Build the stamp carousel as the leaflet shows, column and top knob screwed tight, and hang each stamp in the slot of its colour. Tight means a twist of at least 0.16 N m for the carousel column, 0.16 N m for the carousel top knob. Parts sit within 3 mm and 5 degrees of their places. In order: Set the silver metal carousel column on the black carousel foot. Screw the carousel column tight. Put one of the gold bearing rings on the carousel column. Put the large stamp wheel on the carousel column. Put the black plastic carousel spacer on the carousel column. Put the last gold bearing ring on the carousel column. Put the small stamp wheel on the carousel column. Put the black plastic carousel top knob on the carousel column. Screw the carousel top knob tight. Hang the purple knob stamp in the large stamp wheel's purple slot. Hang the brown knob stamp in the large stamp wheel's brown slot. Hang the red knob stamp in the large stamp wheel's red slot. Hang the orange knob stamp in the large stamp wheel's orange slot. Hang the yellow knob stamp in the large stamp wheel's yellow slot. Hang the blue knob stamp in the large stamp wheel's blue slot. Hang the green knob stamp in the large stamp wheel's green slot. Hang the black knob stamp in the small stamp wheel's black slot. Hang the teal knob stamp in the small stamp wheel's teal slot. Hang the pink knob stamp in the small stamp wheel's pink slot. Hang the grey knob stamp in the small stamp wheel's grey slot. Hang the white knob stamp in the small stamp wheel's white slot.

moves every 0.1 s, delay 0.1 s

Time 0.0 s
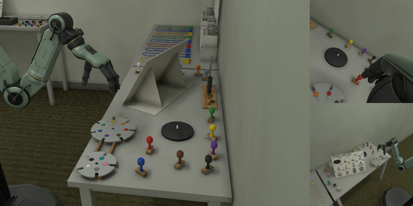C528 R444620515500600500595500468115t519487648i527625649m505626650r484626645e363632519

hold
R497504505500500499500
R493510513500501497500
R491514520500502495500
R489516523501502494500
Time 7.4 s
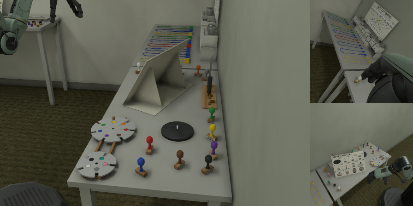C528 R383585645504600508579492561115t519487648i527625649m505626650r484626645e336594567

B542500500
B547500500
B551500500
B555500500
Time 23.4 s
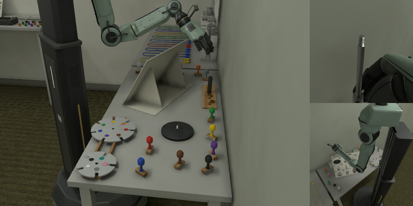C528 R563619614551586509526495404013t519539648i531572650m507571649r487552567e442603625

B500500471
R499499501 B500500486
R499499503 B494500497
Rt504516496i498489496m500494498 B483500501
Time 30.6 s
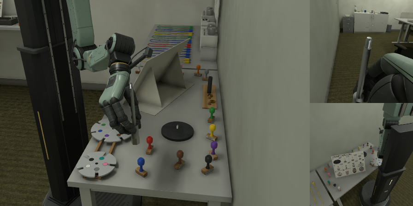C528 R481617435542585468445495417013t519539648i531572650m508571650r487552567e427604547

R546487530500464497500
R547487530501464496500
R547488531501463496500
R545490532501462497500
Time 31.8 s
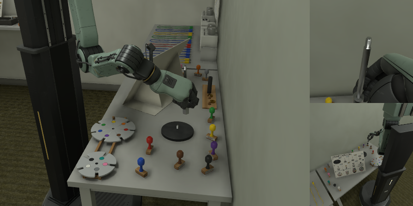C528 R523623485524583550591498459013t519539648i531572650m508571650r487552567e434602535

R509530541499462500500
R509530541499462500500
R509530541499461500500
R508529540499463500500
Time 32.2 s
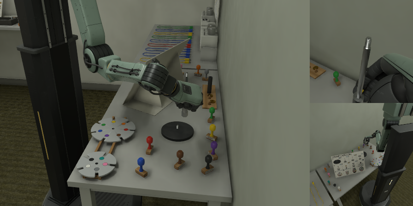C528 R526637503493584553599498516013t519539648i531572650m508571650r487552567e443599529

R507528535499469500500
R505526528500476500500
R502521516500485500500
R500516506
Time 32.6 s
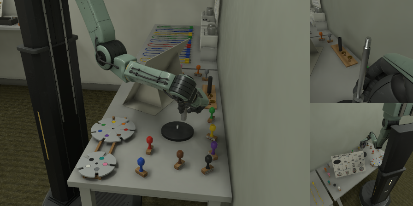C528 R528650517471585545583499556013t519539648i531572650m508571650r487552567e455594525

R500508501500499500500t505516496m499494498
R500502500
hold
hold
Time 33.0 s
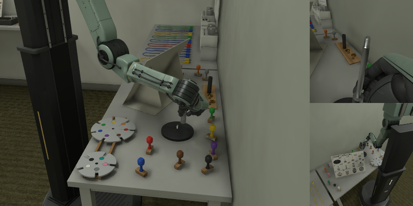C528 R528653517470585544581499558013t521539649i531573650m508571650r487552567e457593525

R497500495497500497500t502514495m500496498
R495500490495501495500t502513496i498491497m500497499
R496499493t502512496
R498499498499500499500t502513496
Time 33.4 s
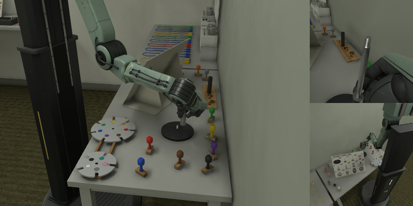C528 R527653514474588540582497557013t521539649i531573650m508570650r487552567e455595526

Rt502514496
Ri498490497m500497498
R500499501t502515496m500496498
R495500505
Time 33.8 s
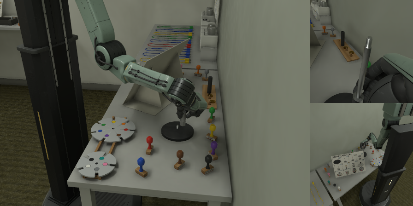C528 R527654514475588540582497558013t520539649i531573650m508571650r487552567e454595526

R491502511
R490502514499500499500
R490503514
R494506508
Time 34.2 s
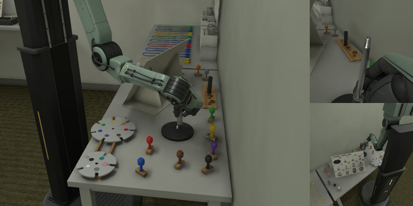C528 R523654519475589539582497558013t520539649i531573650m508571650r487552567e450597530

R498508502t502513496m500497499
R500506500
R501504500
R500502500
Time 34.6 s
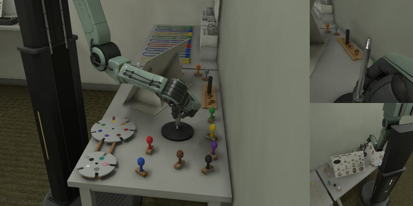C528 R522657520475589539582497558013t520539649i531573650m508571650r487552567e449598531

R500502500
R500502500
R500501500
hold
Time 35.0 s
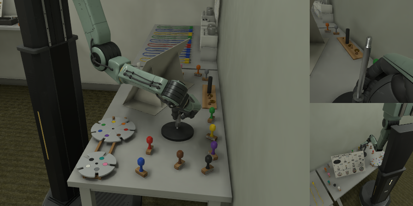C528 R522659520475589539582497558013t520539649i531573650m508571650r487552567e449598531

hold
hold
R500502500
R500504500
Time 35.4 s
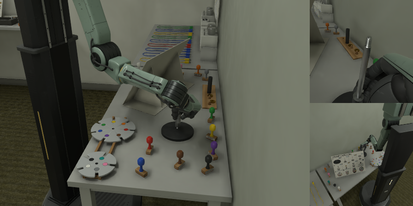C528 R522659521475589539582497558013t520539649i531573650m508571650r487552567e449598531

R500503500
R500501499500503500500
R499501499500517500500
R497501499499533500500
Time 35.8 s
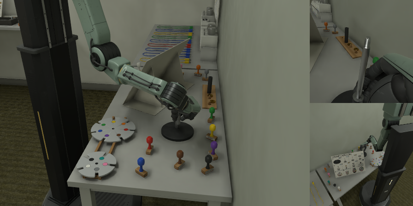C528 R522660520477589540584498554014t520538649i531572650m508570649r487552567e449598531

R495500499499540500500
R495500500500542500500
R496501501500541500500
R496501501500537500500
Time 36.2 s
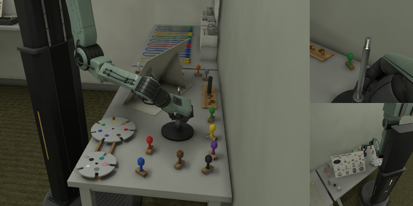C528 R521660520499589546600498505014t520538649i531572650m508570649r487552567e430604547

R497501502500533500500
R498501502499529500500
R499501501499518499500
hold
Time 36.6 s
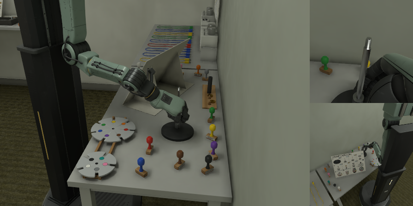C528 R520660520523589540588498453013t519538649i531572650m508570650r487552567e413604561

R501501500
hold
Rt502511497i499494498m500498499
Rt501504499i500498499m500499500
Rt500499500i500501500m500501500
hold
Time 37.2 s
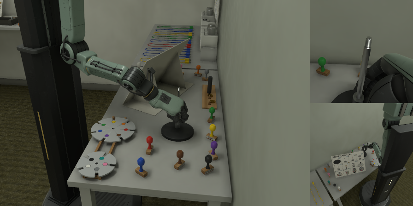C528 R520660520525589539587498451014t519538649i531572650m508570649r487552567e411603563

Rt500499500i500501500m500502500
Ri500501500m500502500
Rt500498500i500503500m500503500
Rt501495500i500507500m500508500r500498504
Rt501494500i500506500r500497507
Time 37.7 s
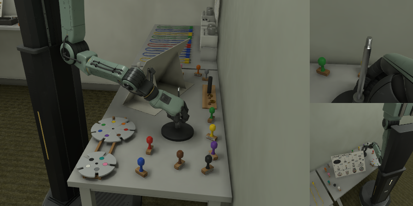C528 R520661520525589539587498451018t519535649i531574650m508572649r487552567e411603562

Rt501497500r500497508
Rt500501500r500499507
Rr500500505
R500500500500498500500r500500504
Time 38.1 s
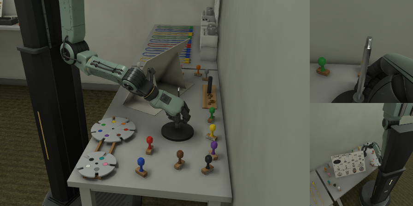C528 R521661520525589539587498451030t520530649i531580650m508580649r487549576e411603562

R501501500501487500500
R503501499501476501500
R504500498501469501500
R505499498501464500500
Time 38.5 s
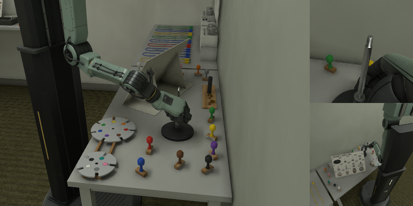C528 R521661521517589543595498468028t520532649i531580650m508580649r487549580e417604558

R505499499501461500500
R504499500501459501500
R504498500502458501500
R505498501502459501500
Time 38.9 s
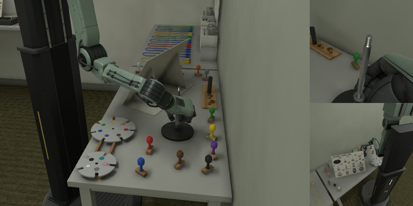C528 R521661521490588546597498524028t520532649i531580650m508580649r487549580e436602541

R505499502501461502500
R504499503500461502500
R503498503500462501500
R502498503500463501500
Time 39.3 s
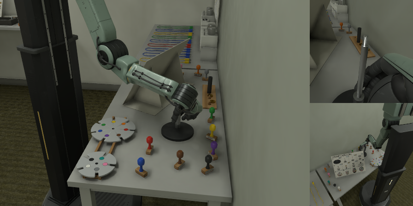C528 R522661521464587533566499575028t520532649i531580650m508580649r487549580e459593526

R502499503500462501500
R502499504500462501500
R502499503500472501500
R501499502
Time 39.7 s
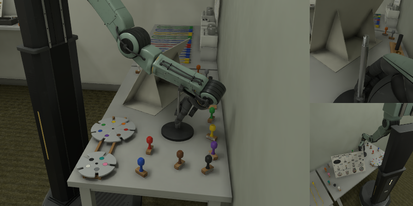C528 R522661521451587508515499599028t520532649i531580650m508580649r487549580e480580523

hold
hold
R499499500500499500500t500501500i500499500
R499500501499499500500t500504500i500495500m500497501
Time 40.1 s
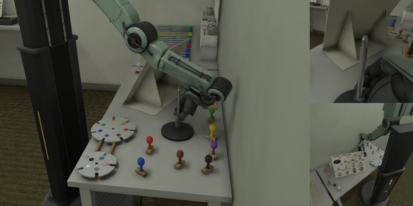C528 R522661521450587503505499600028t520532649i531580650m508580649r487549580e484577523

R499500501t500506500i500494500m500496500
R499500501i500494500m500495500
Rt500505500i500494500m500494500
Rt500504500i500496500
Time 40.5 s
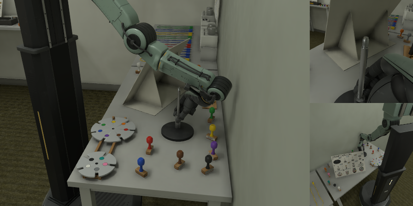C528 R522661522450587502504500600019t520537649i531574650m508576650r487549580e483578524

R500500499500503500500t500503499i500498499m500499499
R499500498500517500500t501509497i499496498m500497497r500500497
R498501496500532500500t501514495i499494497m500494496r500500496
R497500496500539499500t502515495i498493497
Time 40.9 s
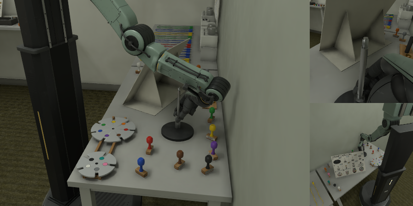C528 R522661521450586507515501599015t519539649i531572650m508574649r487549579e480581523

R497500496500541499500i498492498m500493498r500500497
R497500497500541500500r500500497
R497500498500542500500i499491497r500500497
R496501498500543500500r500501497
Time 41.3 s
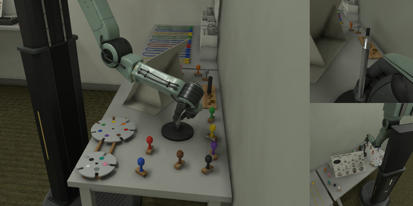C528 R521661521463587534568501573013t519540648i531572650m508574650r487549574e458594527

R495500499500542500500t503514496i499493497m499493497r500501497
R495500500500542499500
R495501500500543499500r500501497
R496501501500541500500
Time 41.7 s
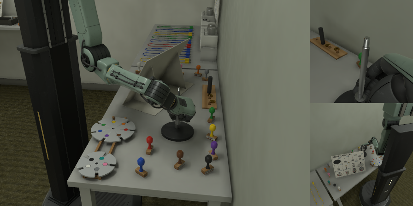C528 R521661521491587549599500517013t519540648i531572650m508574649r487550571e434603542

R496501502500538500500
R496501502500535500500r500501498
R498500502500524500500
R499500501499510499500
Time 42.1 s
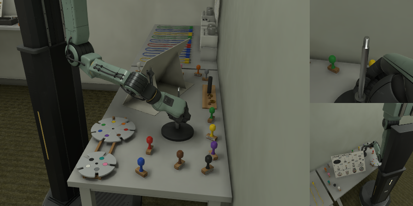C528 R520661521520587546592500460013t519540648i531572650m508574649r487551568e415604560

hold
R500500500500500500500t503510497i498493498m500494498
Rt502508498i499495499m500496499
Rt501503499i499498499m500498499
Rt500501500i501500500m499500500
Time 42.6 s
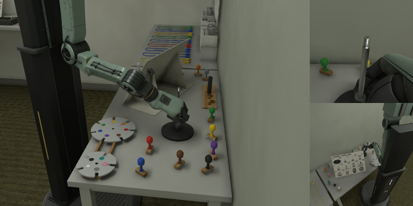C528 R520661521524587543588500452015t519539648i531573650m508574649r487551567e412603562

Rt500500499i500501500m500501500
Rt500499500
Ri500501500m500501500
Rt500498500i500502500m500502500
Rt500496500i500505500m500505500
Rt500497500i500504500
Rt500497500i500503500m500502500r500498505
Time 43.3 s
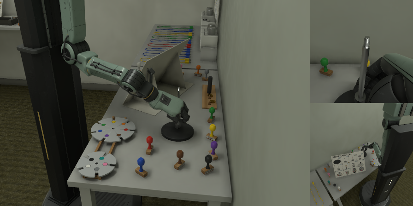C528 R520661521524587544588500452023t519536648i531577650m507579649r487551567e412603562

Rr500498506
R501500499500490500500t501498500i499501500m501499500r500500508
R502500499500476500500m501500500r500499507
R504500497500467500500r500499506
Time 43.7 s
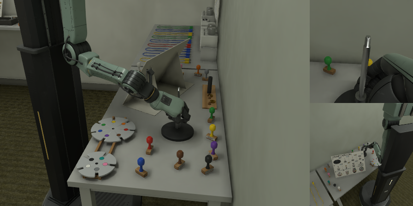C528 R520661522521587545590500457026t519534648i531579650m508580649r487550573e414604561

R505500497500461501500t500499501
R505499498500458501500r500500502
R505498499501457500500
R505498500501457500500
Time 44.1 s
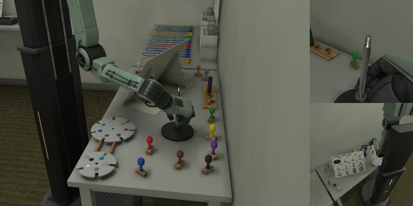C528 R520661521490587548598500520028t519532649i530579650m508580650r487549579e432603544

R505498501500458501500
R504499501500458501500
R504499502500458500500
R504498503500458500500
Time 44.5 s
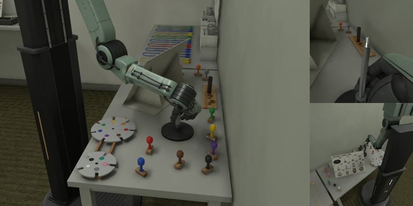C528 R521661521463587533567500574028t519532649i530579650m508580650r487549580e455595528

R503498503500459500500
R503498503500460500500
R502498503500467500500
R501498502499483501500
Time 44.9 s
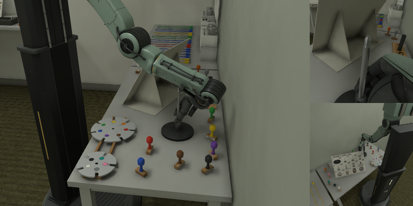C528 R521661521451587507513500599028t519532649i530579650m508580650r487549580e478582523

hold
hold
hold
R501501500501500499500t500504500i500497500m500497500
